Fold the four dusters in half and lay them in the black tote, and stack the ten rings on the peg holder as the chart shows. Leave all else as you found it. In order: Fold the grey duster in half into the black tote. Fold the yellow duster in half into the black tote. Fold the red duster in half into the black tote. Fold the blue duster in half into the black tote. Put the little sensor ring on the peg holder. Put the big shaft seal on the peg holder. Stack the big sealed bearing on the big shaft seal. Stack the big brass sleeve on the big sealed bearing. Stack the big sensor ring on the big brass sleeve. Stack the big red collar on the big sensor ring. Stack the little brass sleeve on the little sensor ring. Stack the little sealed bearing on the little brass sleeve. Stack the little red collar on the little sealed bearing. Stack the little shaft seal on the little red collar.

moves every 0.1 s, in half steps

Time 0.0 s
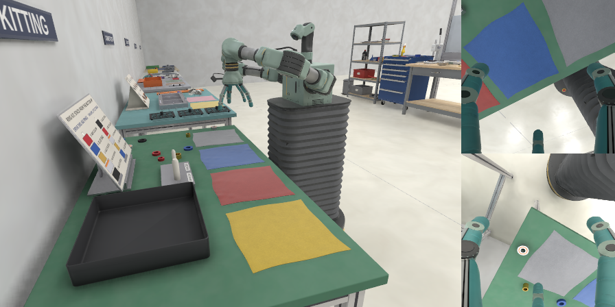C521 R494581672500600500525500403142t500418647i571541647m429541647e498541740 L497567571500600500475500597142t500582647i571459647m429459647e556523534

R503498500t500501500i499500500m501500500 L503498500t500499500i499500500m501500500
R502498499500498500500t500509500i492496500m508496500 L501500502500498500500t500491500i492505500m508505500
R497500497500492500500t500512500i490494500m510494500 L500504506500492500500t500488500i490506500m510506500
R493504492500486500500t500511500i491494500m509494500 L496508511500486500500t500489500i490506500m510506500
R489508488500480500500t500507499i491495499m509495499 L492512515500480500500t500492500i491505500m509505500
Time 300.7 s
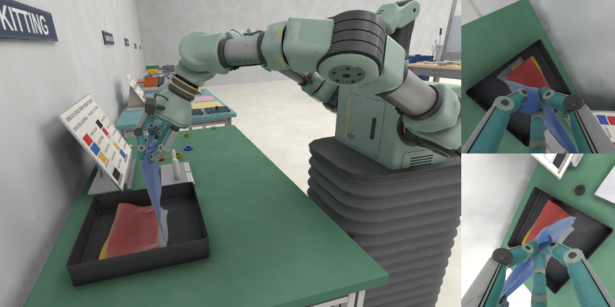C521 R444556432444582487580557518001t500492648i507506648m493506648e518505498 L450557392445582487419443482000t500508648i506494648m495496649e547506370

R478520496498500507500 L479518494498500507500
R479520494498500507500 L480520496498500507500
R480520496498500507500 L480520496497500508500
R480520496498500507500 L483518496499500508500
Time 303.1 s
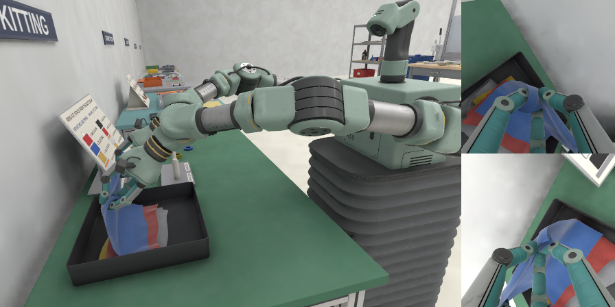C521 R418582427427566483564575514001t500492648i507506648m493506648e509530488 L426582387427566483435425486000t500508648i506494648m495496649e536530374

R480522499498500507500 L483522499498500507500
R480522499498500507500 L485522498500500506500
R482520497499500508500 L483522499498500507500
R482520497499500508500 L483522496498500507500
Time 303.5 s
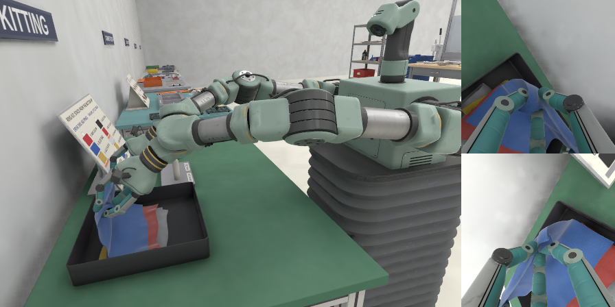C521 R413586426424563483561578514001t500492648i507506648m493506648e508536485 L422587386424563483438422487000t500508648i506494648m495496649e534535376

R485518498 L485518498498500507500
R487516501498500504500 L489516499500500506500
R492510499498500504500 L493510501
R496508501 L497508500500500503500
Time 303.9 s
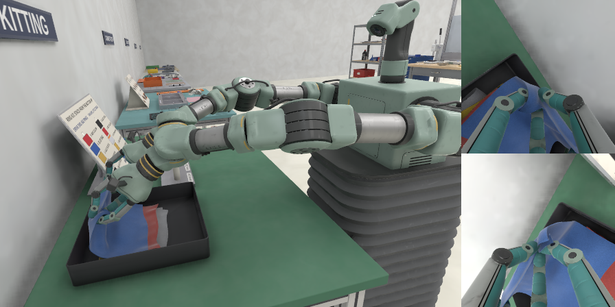C521 R410589425422560482559580513001t500492648i507506648m493506648e508541483 L418590386423561483441421487000t500508648i506494648m495496649e532540378

hold
hold
hold
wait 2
R508496503 L507496502
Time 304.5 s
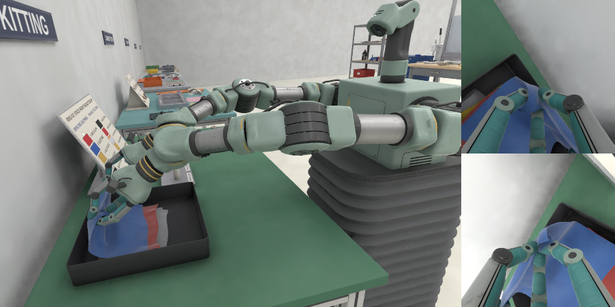C521 R409590425422560482559580513001t500492648i507506648m493506648e508542482 L418591386422560482441420487000t500508648i506494648m495496649e532541379

L510496502
R508496503
hold
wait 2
R505500503 L504500502
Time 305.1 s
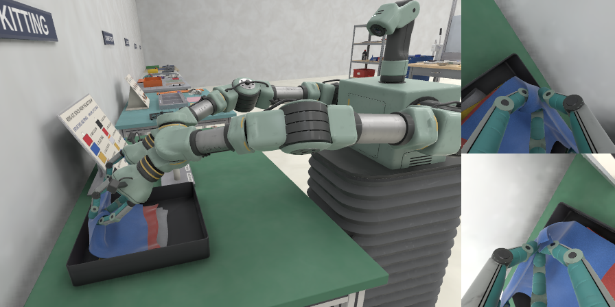C521 R410590425422560482559580513001t500492648i507506648m493506648e508541483 L419590386422560483441420487000t500508648i506494648m495496649e532540378

R504502505 L504502502
R501508504 L504506505
R501510504500500497500 L502508506502500499500
R501516504 L502512506500500497500
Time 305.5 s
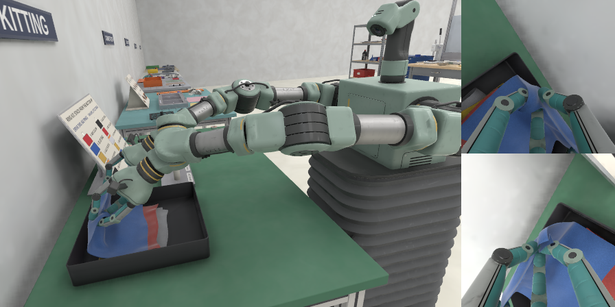C521 R409591426422560482559580513001t500492648i507506648m493506648e508543482 L418592386422561483441420487000t500508648i506494648m495496649e532542379

R498518507500500497500 L502516506500500497500
R501520507502500496500 L504518505500500497500
R504520507 L505518506502500496500
R508520506500500494500 L510516505502500493500
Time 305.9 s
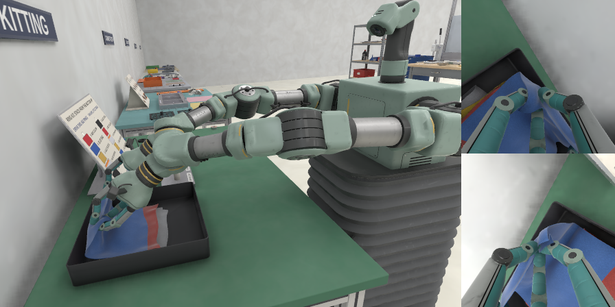C521 R408595426424563483561578514001t500492648i507506648m493506648e508547480 L418596387424563483439422486000t500508648i506494648m495496649e531545381

R511518506500500494500 L514516507502500493500
R515516505502500493500 L518516505502500493500
R520516504503500492500 L520518504501500492500
R521516506502500490500 L520518504501500492500
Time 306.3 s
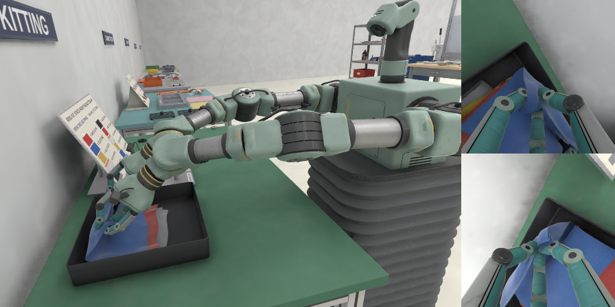C521 R409599427427566484565575515001t500492648i507506648m493506648e509549479 L419599388427567484435425486000t500508648i506494648m495496649e531546381

R522516507502502490500 L520516504502500490500
R521516509502500490500 L521516506502500490500
R524516509503500492500 L522514504502500490500
R525514507502500493500 L524516506503500492500
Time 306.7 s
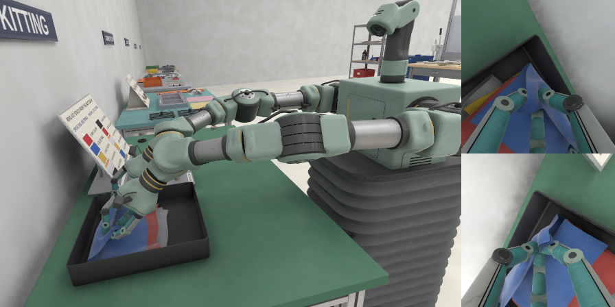C521 R412603428431571485569570516001t500492648i507506648m493506648e508549480 L422603389431571485430430485000t500508648i506494648m495496649e531546381

R526512509502500493500 L525514507503500492500
R526512509502500490500 L525512507502500493500
R526514512502500490500 L525512507501500492500
R526514509501500492500 L527512506501500492500
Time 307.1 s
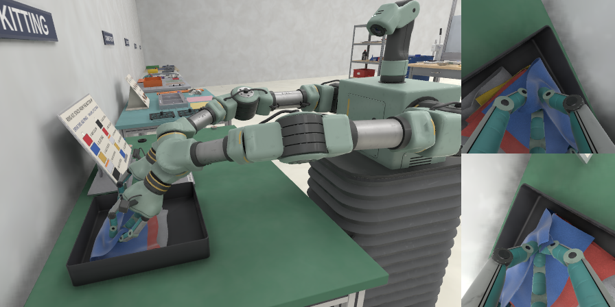C521 R416606429435575486573566516001t500492648i507506648m493506648e508548482 L426607390435575486427434484000t500508648i506494648m495496649e531546379

R525512510501500492500 L528514508502500490500
R525512510502500490500 L528512508501500492500
R525512510503500492500 L526512509501500492500
R524512509502500493500 L524510509502500493500
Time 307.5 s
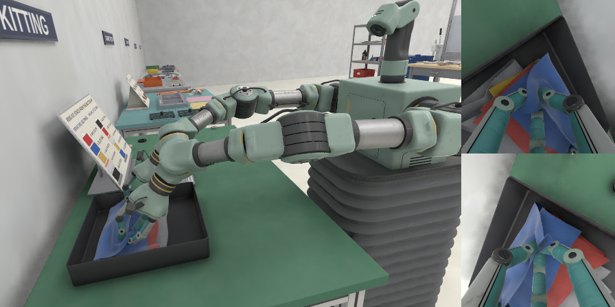C521 R420610430440579487577562517001t500492648i507506648m493506648e507547485 L430610391440578486423438483000t500508648i506494648m495496649e532545378

R521510509500500494500 L521510506502500493500
R517504507500500494500 L517506504
R514502504 L514504504502500496500
hold
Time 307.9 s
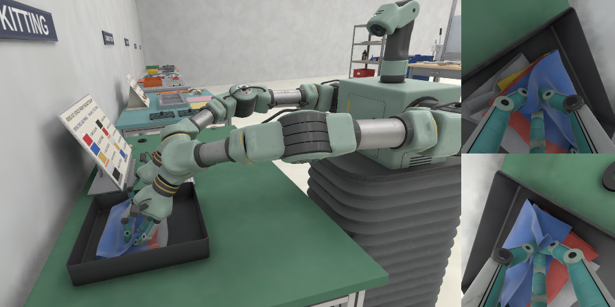C521 R422612431442581487579559518001t500492648i507506648m493506648e507547487 L433612392442581487421441483000t500508648i506494648m495496649e532545377

hold
hold
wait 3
L503498500
hold
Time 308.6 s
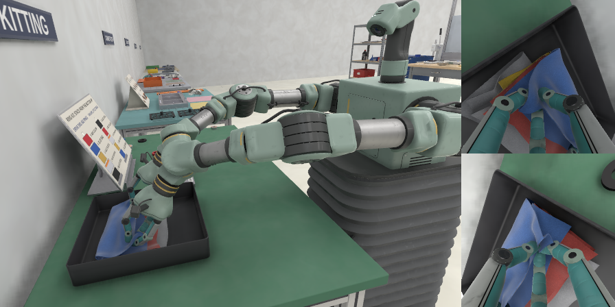C521 R422612431442581487579559518001t500492648i507506648m493506648e507547487 L433612392443581487421441482000t500508648i506494648m495496649e532545377

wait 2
Ri478486484 L506496500t500480488i478515483m525516481
Rt500511492i486490489m514489488 Lt500488492i487510489m515510488
Rt500494497i503500496m497499495 Lt500505497i504500496m497500495
Rt500483499i514507499m485506498 Lt500516498i516493498m483491498
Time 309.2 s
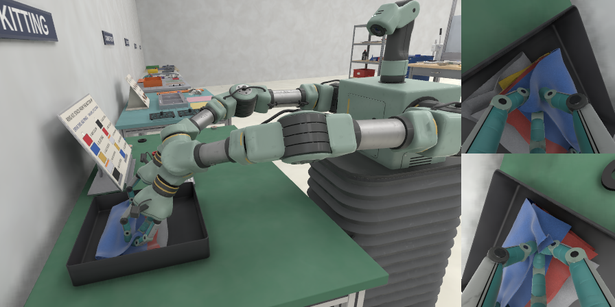C521 R422612431442581487579559518005t500488646i508505645m492506645e507547487 L433612392443581488421441482002t500511646i507495645m494496646e532545377

Rt500482500i517509500m483508500 Lt500518499i518492500m481490499
Rm485508502
Rt500496500i506503501m494504501 Lt500505500i506497501m493497500
Rm499501500
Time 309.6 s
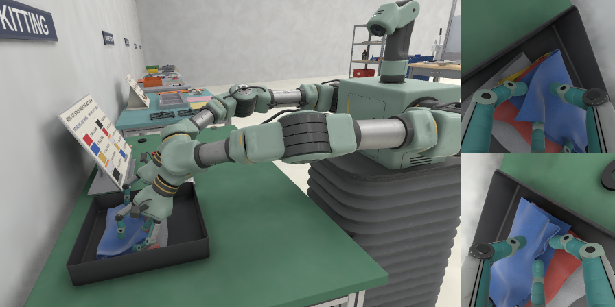C521 R422612431442581487579559518038t500473646i523513647m477514647e507547487 L433612392443581488421441482037t500527646i523487646m477487646e532545377

hold
R505496503
R505494503 L506494500
hold
R507492502 L506492500
hold
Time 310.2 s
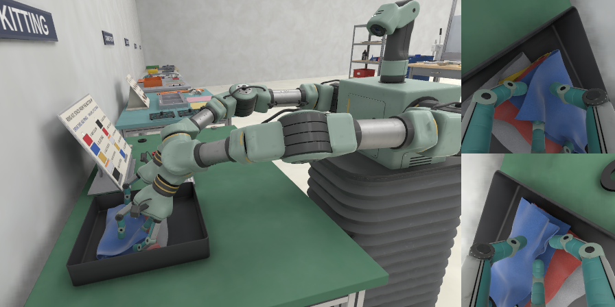C521 R423611431442581487579559518038t500473646i523513647m477514647e507546487 L433611392443581488421441482037t500527646i523487646m477487646e532545377

R507492502 L504492502
L505492503
R504492502 L507492502
R505492503 L508492501
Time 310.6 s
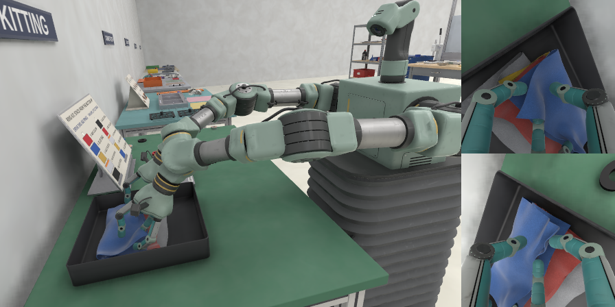C521 R423611431442581487579559518038t500473646i523513647m477514647e507546487 L433611392443581488421441482037t500527646i523487646m477487646e532544377

R510492505 L508492501
R514492507502500499500 L513490502
R515490508 L515490505499500498500
R518488508500500497500 L518490505500498497500
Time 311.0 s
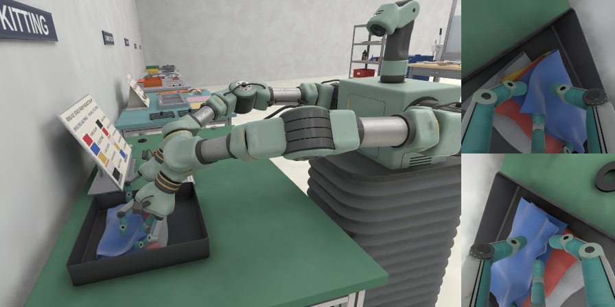C521 R424610432443581488579558518038t500473646i523513647m477514647e506544489 L435609392443581487421441483037t500527646i523487646m477487646e533542375

R519488510500500497500 L520490504
R519490513500500497500 L521490503500500497500e503486500
R519490513502500496500 L521488503500500497500e503486500
R520490511 L521488506500500497500
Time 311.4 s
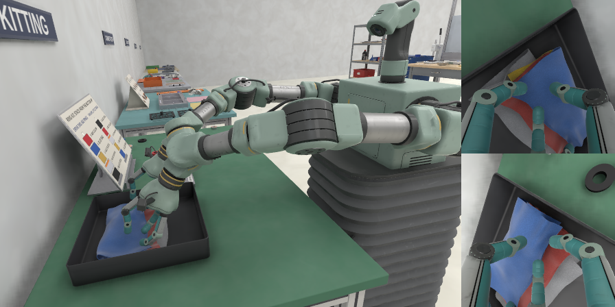C521 R427608434445582488580557518038t500473646i523513647m477514647e506541492 L438608393444582487420443482037t500527646i523487646m477487646e533538374

R519488510502500496500 L521488506502500496500
R520484511 L521482503502500496500
R520478511500500494500 L521478503502500496500
R522470510500500494500 L521472506500500494500
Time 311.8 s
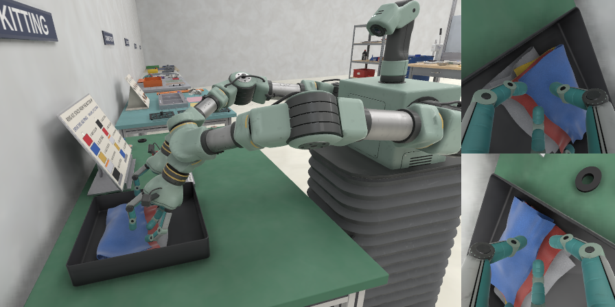C521 R430606436446584488582555518038t500473646i523513647m477514647e506537495 L441606394446584488418445482037t500527646i523487646m477487646e535535373

R522464507502500493500 L521464506500500494500
R524458506502500493500 L521456506502500493500
R525452505502500493500 L522452504502500493500
R527448506502500493500 L522448504502500493500
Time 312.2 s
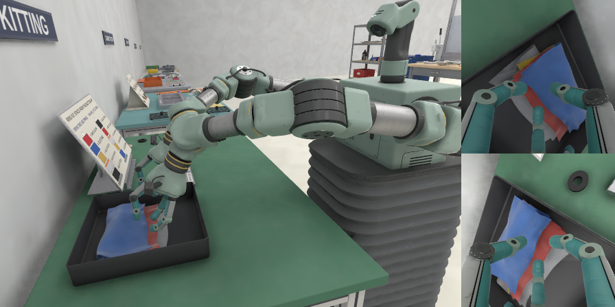C521 R434599437450586489584551519038t500473646i523513647m477514647e507532497 L444599395450586489416449481037t500527646i523487646m477487646e536530372

R525448505502500493500e510468499 L521450503501500492500
R524454506502500493500e509472495 L520454504501500492500
R520462504502500493500 L515460505502500493500
R514470504500500494500 L511470504
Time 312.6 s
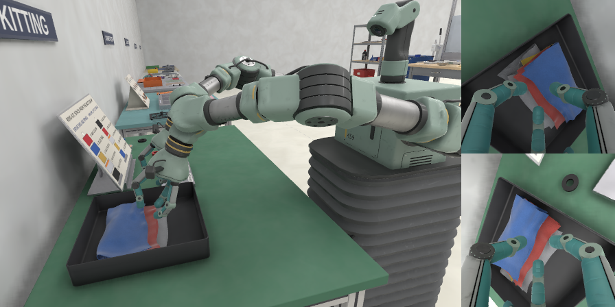C521 R438591438454588490586547520038t500473646i523513647m477514647e509525498 L448591395454588489414453481037t500527646i523487646m477487646e538525372

R511478504 L510476502500500497500
R507486502
hold
hold
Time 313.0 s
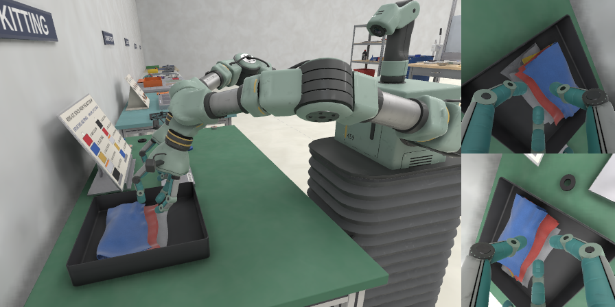C521 R439588438455589490587546519038t500473646i523513647m477514647e510523499 L448588396455589489413454481037t500527646i523487646m477487646e538523372

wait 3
R503498500 L503498500
hold
hold
B499499502
B497496506
B493491512
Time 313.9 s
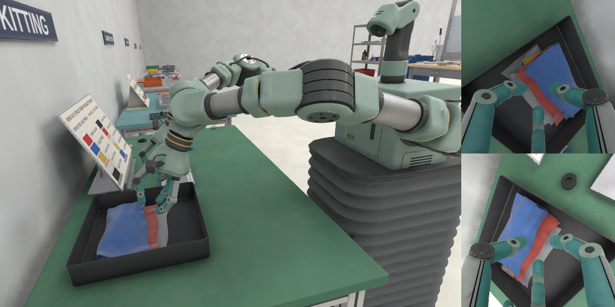C521 R439588437455589490587546520038t500473646i523513647m477514647e510524498 L449588395455589489413454480037t500527646i523487646m477487646e539523372

R503496503500500500500 B488486519
B485481526
R505494506 B481476533
L503496503 B478471539
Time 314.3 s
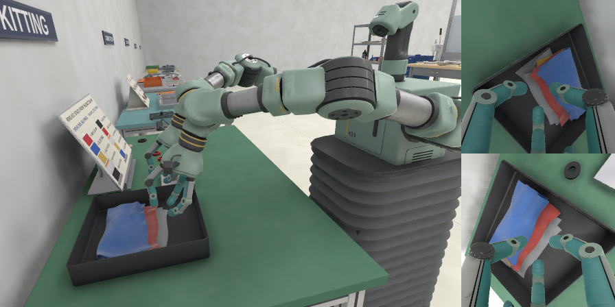C521 R445588433456589487585546527038t500473646i523513647m477514647e511523499 L458588391456589486415454474037t500527646i523487646m477487646e550523376

B475467545
B472463550
B469459555
B467455560
